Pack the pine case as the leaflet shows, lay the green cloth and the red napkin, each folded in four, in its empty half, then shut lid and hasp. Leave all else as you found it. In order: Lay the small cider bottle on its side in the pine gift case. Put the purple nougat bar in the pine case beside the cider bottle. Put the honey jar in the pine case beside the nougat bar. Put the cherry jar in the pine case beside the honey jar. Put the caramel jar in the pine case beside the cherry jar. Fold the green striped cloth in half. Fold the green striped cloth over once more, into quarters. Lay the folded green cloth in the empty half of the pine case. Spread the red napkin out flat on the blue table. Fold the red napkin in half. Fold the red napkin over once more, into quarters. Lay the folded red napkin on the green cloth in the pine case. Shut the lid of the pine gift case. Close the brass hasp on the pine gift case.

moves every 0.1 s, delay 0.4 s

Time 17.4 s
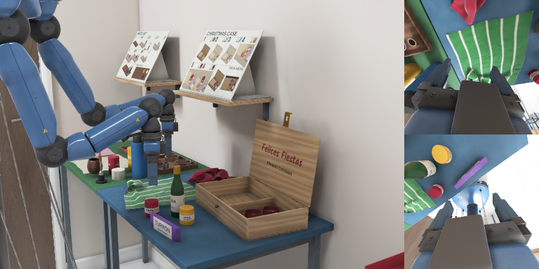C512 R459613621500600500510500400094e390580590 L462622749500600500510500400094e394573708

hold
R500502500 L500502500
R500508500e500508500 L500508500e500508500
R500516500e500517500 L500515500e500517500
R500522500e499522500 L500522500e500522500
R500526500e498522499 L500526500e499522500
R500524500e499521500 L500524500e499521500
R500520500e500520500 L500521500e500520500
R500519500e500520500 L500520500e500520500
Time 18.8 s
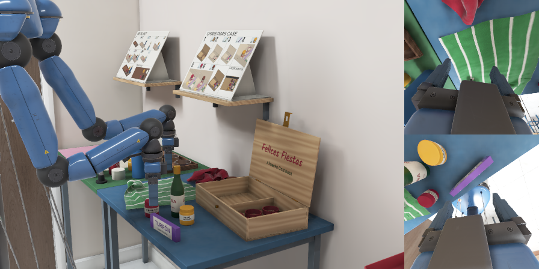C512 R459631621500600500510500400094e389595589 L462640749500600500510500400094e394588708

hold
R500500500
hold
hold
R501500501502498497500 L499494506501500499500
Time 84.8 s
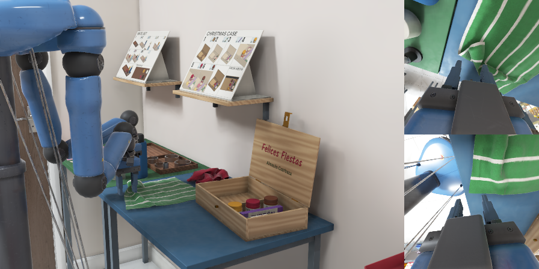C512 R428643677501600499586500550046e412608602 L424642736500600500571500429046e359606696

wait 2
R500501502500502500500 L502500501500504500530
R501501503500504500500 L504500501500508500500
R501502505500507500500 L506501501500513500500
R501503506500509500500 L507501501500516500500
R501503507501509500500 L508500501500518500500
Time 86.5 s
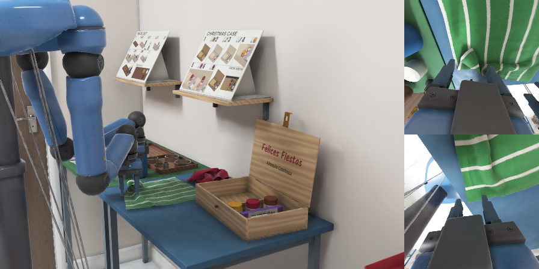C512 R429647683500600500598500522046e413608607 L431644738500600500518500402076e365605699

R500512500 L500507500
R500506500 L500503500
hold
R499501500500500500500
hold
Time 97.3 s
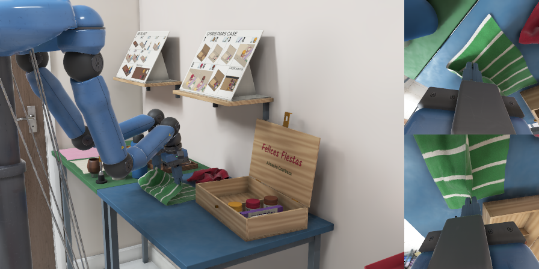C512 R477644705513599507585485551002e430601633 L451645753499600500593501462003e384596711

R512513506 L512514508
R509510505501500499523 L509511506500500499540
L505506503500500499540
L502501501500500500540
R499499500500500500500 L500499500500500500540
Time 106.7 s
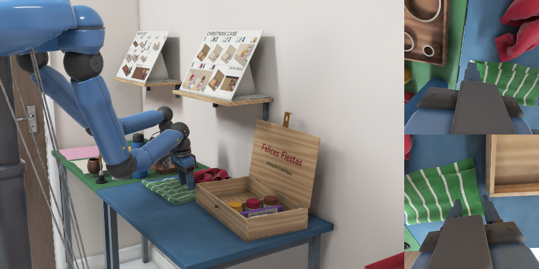C512 R484646703511598515550507414049e432602630 L466643775514598510552501414000e393587723

R498506499503500494500 L498483506503500494540
R497512497505500491500 L496470511505500491540
R497516497507500489500 L495459514507501488540
R497520497505500492500 L495453516508501485540
R499521499 L494452517509500485528
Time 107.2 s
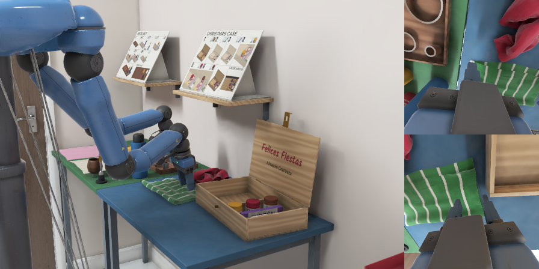C512 R484647703514598516550506414049e431602630 L466640776517598511552500414000e392587722

R500517500 L495452518509500485500
R500511501500500500488 L496455517508500486500
R498506503 L496466513505500489500
R496503506500500500476 L497478508504500493500
R495504508 L499490504502500497500
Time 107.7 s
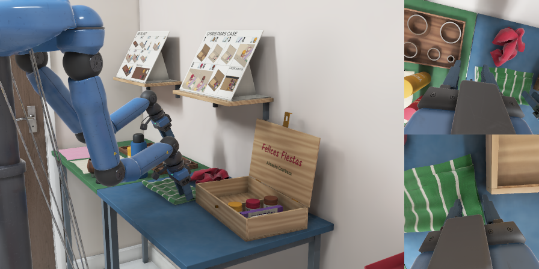C512 R483657702526594523551507414049e424605622 L463617784541588525551500414050e384593721

R496503509501500501490
R496503509501500501490
R496503508501500500490
R498504503500500500492
R499504500500500501493
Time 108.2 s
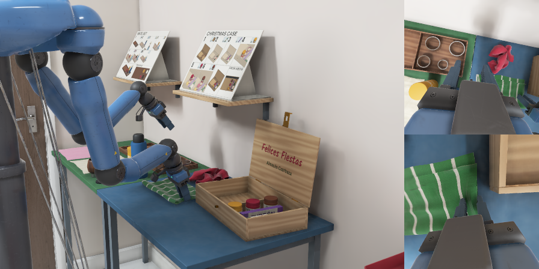C512 R481659704527594522551506414023e424605622 L461603789553579531551500414050e380594721

hold
hold
hold
R499504499499500500500
hold
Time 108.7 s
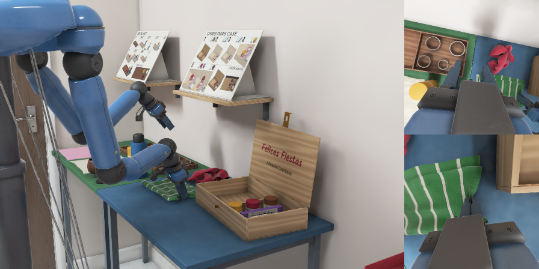C512 R480659706526594524551507414006e425605624 L461603789553579531551500414050e380594722

hold
L501500500
hold
hold
hold
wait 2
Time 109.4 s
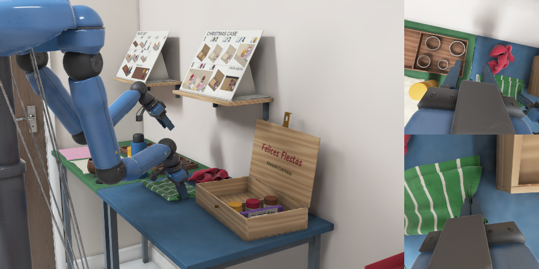C512 R480659706527593524551507414006e424605624 L461603789553579531551500414050e380594721

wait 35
R499503499
R499499500
R498494501
R498486503500500500490
R497481504
R497482504
R498487503
hold
hold
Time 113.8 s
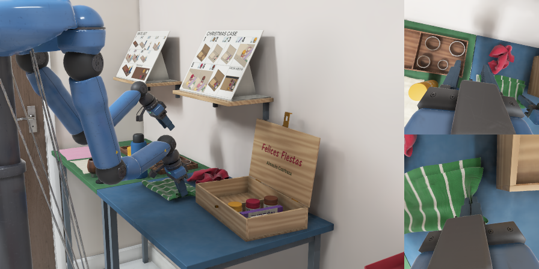C512 R480655707526594523551507414006e424605624 L462604789553579531551500414050e380594722

hold
hold
R500499499
hold
R500500500
hold
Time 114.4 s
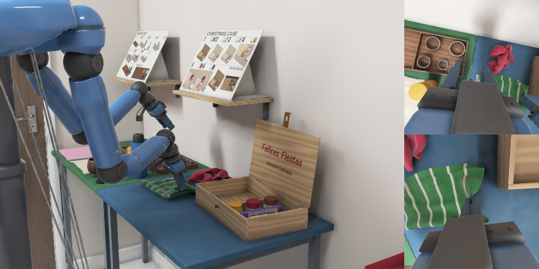C512 R479650708526594523551507414004e425604625 L462604789553579531551500414050e380594722

hold
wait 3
R496496506501500501500
R492493513503500502500
R487488523506500503500
R481484532508499505500
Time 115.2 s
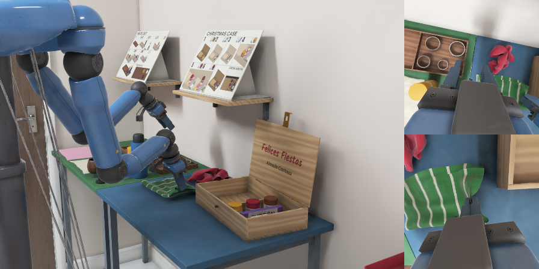C512 R479650708526594523551507414004e425604625 L461604789553579531551500414050e380594721

R478482537509499506500
R478484538509500506500
R478491538509500505500
R478498538509500505500
R478505536508500504500
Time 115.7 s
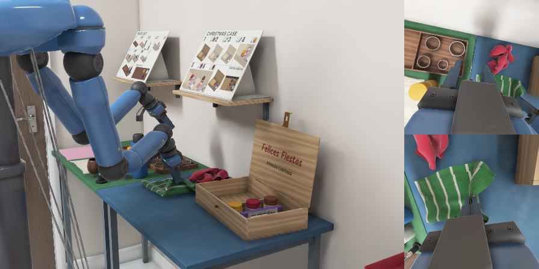C512 R472644720520592532550518416004e425603629 L461604789553579531551500414050e380594721

R480511534507500504500
R481515531506500503500
R484516528505500502500
R487517522503500502500
R490516517502499501500
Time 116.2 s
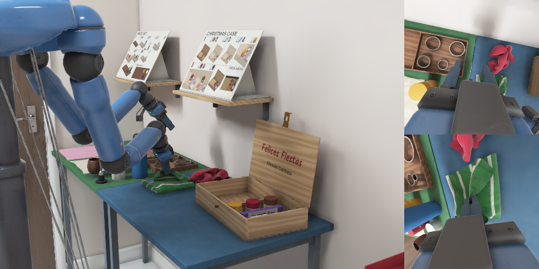C512 R460643740512588546548535419004e426600638 L461604789553579531551500414050e380594721

R493513512
R494510509501500500522
R497506505
hold
hold
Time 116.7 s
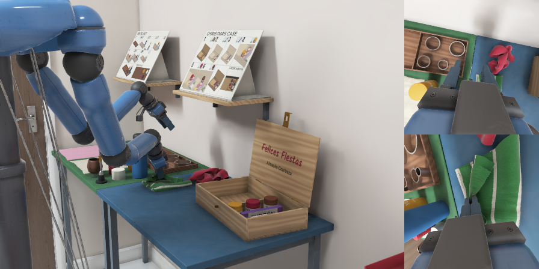C512 R452652753509586551547541422004e425596646 L461604789553579531551500414050e380594721

R500500499
hold
R499500501
R496499506
R492499513
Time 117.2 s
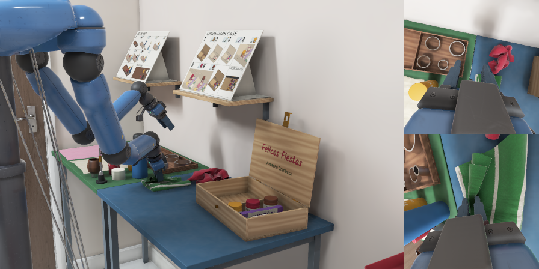C512 R451654755509585551547542422023e425595648 L461604789553579531551500414050e380594721

R488498521
R486495524
R492485513498499501500
R501476498495498501530
R512481482490497502500
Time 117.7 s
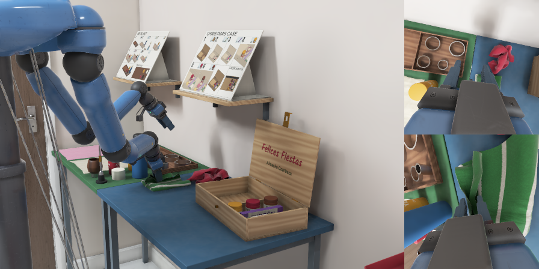C512 R449654759509585551547542422026e425594651 L461604789553579531551500414050e380594721

R520491470486496504500
R527496463484495504500
R529496460483494504500
R527496461483494504500
R524497464484495503500
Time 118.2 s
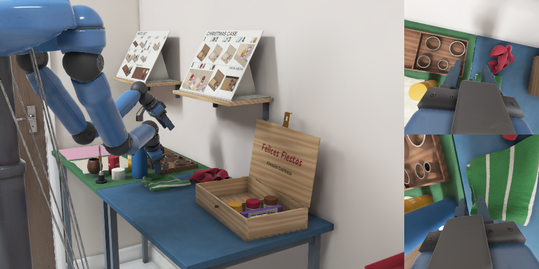C512 R449646759506591542549534419026e425589657 L461604789553579531551500414050e380594722

R519498472487496503500
R513498481490497502500
R506498490
R501499497498500500500
hold
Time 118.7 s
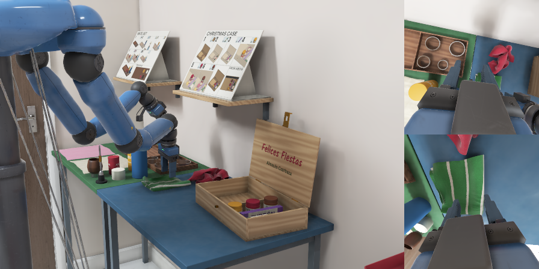C512 R463644739497599514555513418056e434587657 L462604789553579531551500414050e380594721

R500500500
hold
hold
hold
R499505502500502500500
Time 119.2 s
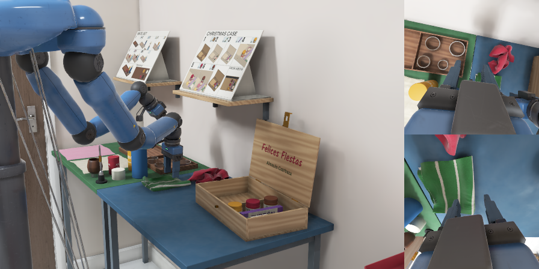C512 R466644736495600507556508418056e437585658 L461604789553579531551500414050e380594721

R497512505500505500500
R496520508500507500500
R496525508501507500500
R497525505501505500500
R499522502
R500516500
R500510500500500500485
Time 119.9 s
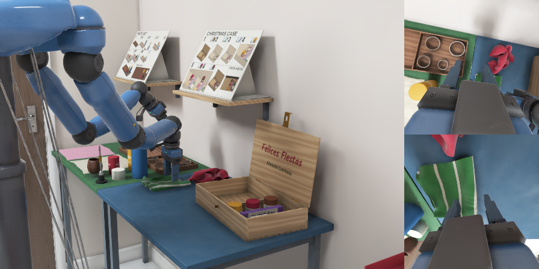C512 R465649738495600507551508414056e437584660 L461604789553579531551500414050e380594721

R498504504
R497503507501500500471
R495504509
R495503510501500500470
R494503510
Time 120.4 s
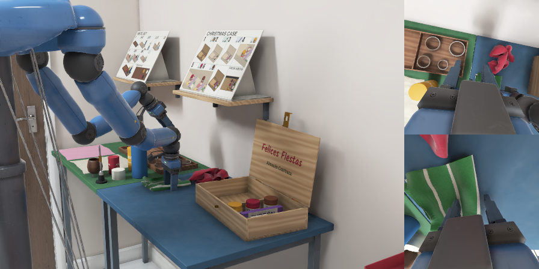C512 R464659739496600507547508412057e437581663 L461604789553579531551500414050e380594721

R495504507
R497504503500499501493
R498504499499500501493
R499504498499500500500
hold
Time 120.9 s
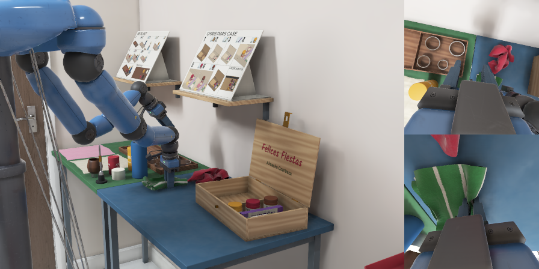C512 R462659743496600508547509412013e437577667 L461604789553579531551500414050e380594721

hold
hold
hold
hold
hold
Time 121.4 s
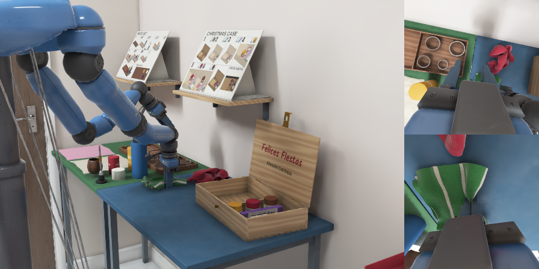C512 R462659744496600508547509412006e437575669 L461604789553579531551500414050e380594722

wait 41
R500503498
R501499496499500500500
R503493493497500499500
R505485490496500498500
R506480487496500497500
R505481488496500498500
R503486492497500499500
R502492496498500499500
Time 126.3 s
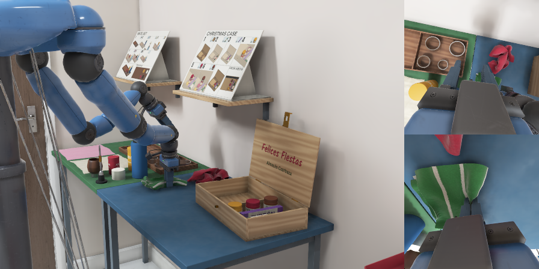C512 R462658743497600506547507412006e437577668 L461604789553579531551500414050e380594722

hold
hold
R499500500500500500490
hold
R500500499
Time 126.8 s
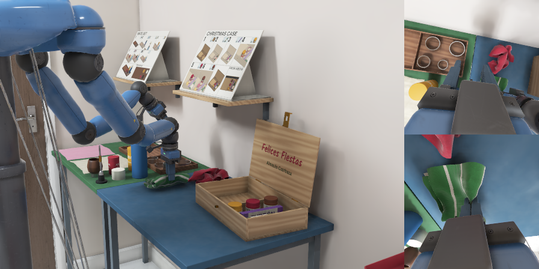C512 R465650738500600501547500412006e436581664 L461603789553579531551500414050e380594722

hold
R500500500
hold
hold
hold
